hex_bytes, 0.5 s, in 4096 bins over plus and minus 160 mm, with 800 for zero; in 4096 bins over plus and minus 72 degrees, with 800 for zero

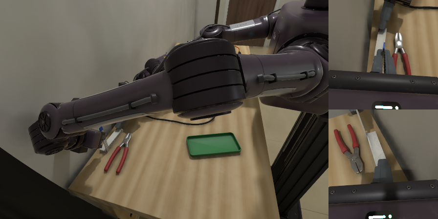R -212 485 520, -49 58 -66, -81 -1 59, 0. L -237 424 409, 16 73 67, 95 6 -30, 3. Base. Camera 1312, -4 62 79, 100 6 0

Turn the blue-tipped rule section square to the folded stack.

800800800800800800FF98057FC7E87F680D805F3B800800800
